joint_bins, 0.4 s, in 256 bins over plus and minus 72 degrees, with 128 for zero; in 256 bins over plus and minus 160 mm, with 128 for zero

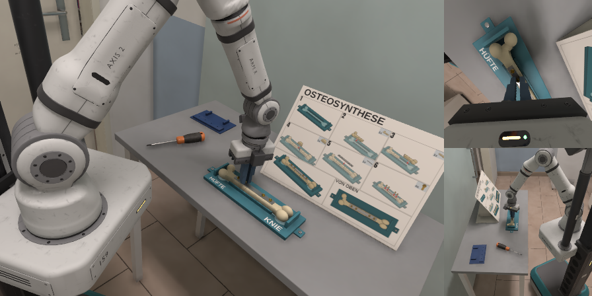R joints -44 31 119 0 30 -83, 388 313 54, 0 0 -100, 81 59 0, 7. Torso joints 544. Base. Camera 433 -363 596, -15 82 -56, 96 26 12

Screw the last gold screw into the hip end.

128 128 128 128 128 218 1 128 128 128 128
